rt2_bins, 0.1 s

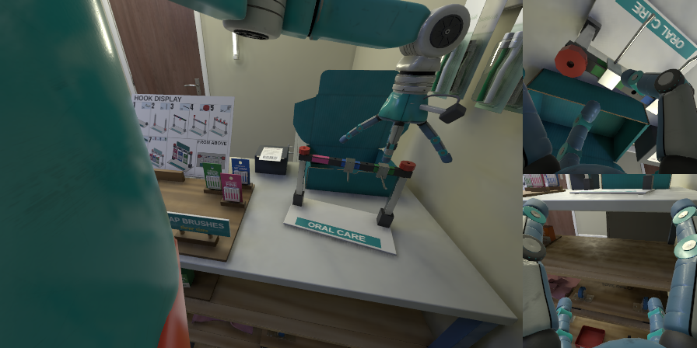R 301 -62 815, 48 88 5, 62 -30 -73, 126, tips 0 -73 123, 72 0 123, 0 72 123, -72 0 123. L 569 254 1050, 0 0 -100, -91 -41 -1, 33, tips 0 23 123, 96 0 108, 0 -23 123, -96 0 108. Base. Head 57 30. Camera 125 76 1225, 47 73 -50, 84 -54 0

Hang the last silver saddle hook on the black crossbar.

0 128 128 128 128 128 128 0 128 128 128 128 128 128 128 128 128 128 128 128 126 131 129 126 130 129 188 128 128 128 128 128 128 128 127 128 128 128 128 128 128 128 128 128
